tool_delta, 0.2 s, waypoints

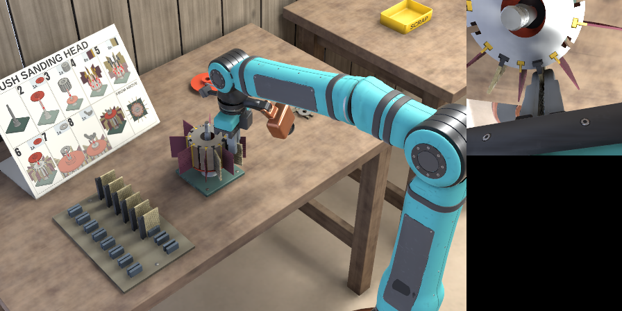R -27 1109 1322, 0 100 0, 44 0 90, 3. Camera 2025, -2 65 76, 100 3 0

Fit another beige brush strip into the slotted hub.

R499500505500500500510
